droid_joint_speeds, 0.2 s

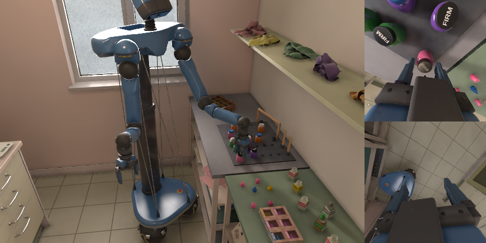R joints 45 1 116 0 -113 -45, 336 -470 992, 5 -5 -100, 0 -100 5, 94. L joints -3 30 63 0 -93 80, 611 185 927, 0 0 -100, 97 -23 0, 54. Torso joints 800. Base. Camera 1309 -1026 1947, -61 61 -50, 71 70 -2

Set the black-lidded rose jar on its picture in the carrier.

[0.00, 0.00, 0.00, 0.00, 0.00, 0.00, 0.00, 0.02, 0.01, -0.02, 0.04, 0.01, -0.02, 0.85, 0.000, 0.000, 0.000, 0.00]
